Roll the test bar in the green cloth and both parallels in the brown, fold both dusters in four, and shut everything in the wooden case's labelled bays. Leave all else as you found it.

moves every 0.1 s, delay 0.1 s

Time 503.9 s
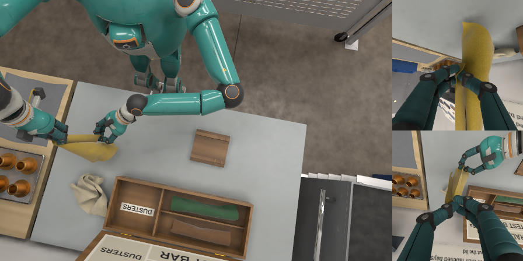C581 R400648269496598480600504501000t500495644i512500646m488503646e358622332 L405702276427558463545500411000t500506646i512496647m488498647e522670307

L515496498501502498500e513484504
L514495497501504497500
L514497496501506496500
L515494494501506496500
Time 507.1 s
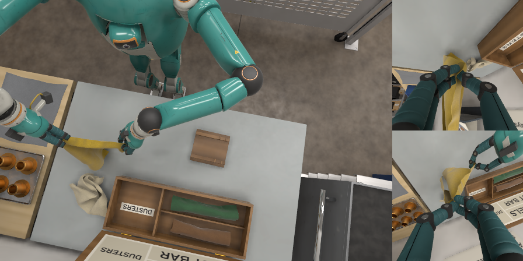C581 R399652268513596477589479460000t500494644i512501646m488502646e348627334 L430695269444580478523490403000t500505646i512496647m488498647e531649311

R499504500500513492500 L510495495499503493500
R499505500500513492500 L510495495499503493500
R499504500501512491500 L509494494499503493500e496489499
R499505499502511489500 L509494494499503493500
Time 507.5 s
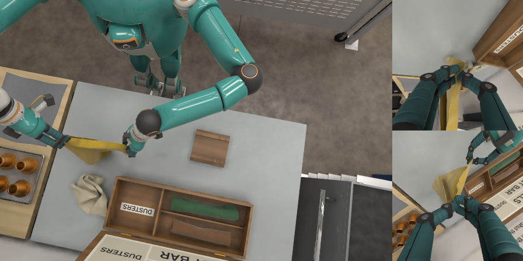C581 R399654268520594473576468444000t500494645i512502646m488502646e342630335 L434693266451585479518486403000t500505646i512496647m488498647e530647311

R499505499503511489500 L510492494499503493500
R499505499503511490500 L511491495498503493500
R499504499503511490500 L511489494498503493500
R499505500503511489500e488507505 L511489494498503492500
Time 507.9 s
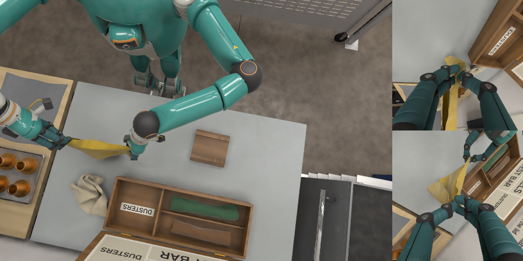C581 R399656267531591472558459429000t500494645i512502646m488502646e338635336 L439689264460589479511482402000t500505646i512497647m488498647e528643311

R499505500503511489500 L509488495498503492500
R498504499503511489500 L509488495499503493500
R499505499503511489500 L509488495499503493500
R499505499503511490500 L508487494498503493500
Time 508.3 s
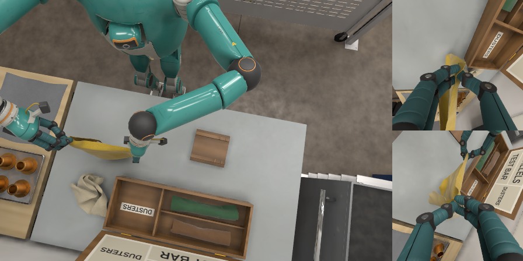C581 R399658267541586470538455420000t500494645i512502646m488501646e333638338 L444684261469593479504479402000t500505646i512497647m488498647e527639311

R499505500503511490500 L507487495498503493500t500473483
R500505500503511489500 L507488496499503492500
R500505500504511489500 L506488496498503493500
R499505499505511489500 L505489496498503494500
